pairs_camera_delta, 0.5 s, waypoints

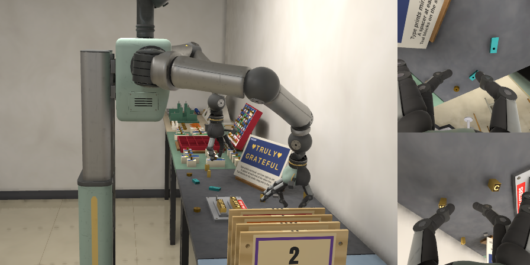R 322 244 1626, -2 93 38, -95 -13 28, 35, tips 0 -27 145, 23 102 129, 0 25 146, -23 103 129. L 76 98 2063, 0 97 23, -53 20 -83, 44, tips 0 32 145, 23 -103 129, 0 -30 147, -23 -102 129. Base. Camera 611, 2 -98 -19

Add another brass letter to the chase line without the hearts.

R: position x=+55 y=-1 z=+11 rotation rx=+4.6 ry=+11.5 rz=-0.3 grip=+1 thumb thumb_x=+0 thumb_y=-1 thumb_z=+0 index index_x=+0 index_y=+0 index_z=+0 middle middle_x=+0 middle_y=+1 middle_z=+0 ring ring_x=+0 ring_y=+0 ring_z=+0 | L: position x=+0 y=+0 z=+0 grip=+1 thumb thumb_x=+0 thumb_y=+0 thumb_z=+0 index index_x=+0 index_y=+1 index_z=+0 middle middle_x=+0 middle_y=+0 middle_z=+0 ring ring_x=+0 ring_y=+1 ring_z=+0 | base forward=+0 left=+0 turn_left=+0.0
